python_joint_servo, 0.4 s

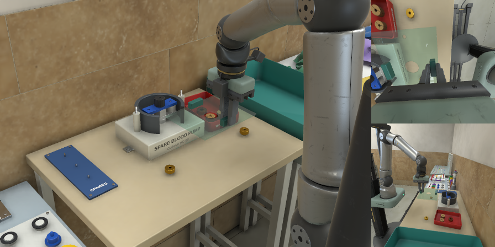R joints 14 6 -8 115 1 59 66, 418 -147 140, -1 0 -100, -100 -3 1, 13. Torso joints 413. Camera -239 576 710, 64 -57 -52, -66 -75 1
arm.servo_j([0.240, 0.112, -0.138, 2.002, 0.017, 1.037, 1.157])
arm.gripper.move(0.013)
torso.move(0.413)

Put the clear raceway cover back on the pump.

arm.servo_j([0.200, 0.252, -0.075, 1.714, 0.018, 1.177, 1.274])
arm.gripper.move(0.000)
torso.move(0.414)
